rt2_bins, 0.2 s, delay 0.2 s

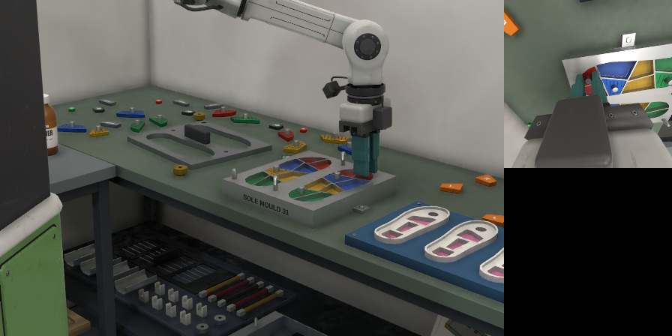R 691 -310 48, -3 -7 -100, -90 44 0, 17. Base. Camera -705 -481 531, 91 25 -33, 27 -96 1

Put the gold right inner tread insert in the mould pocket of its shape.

0 128 128 133 128 128 128 210 128 128 128
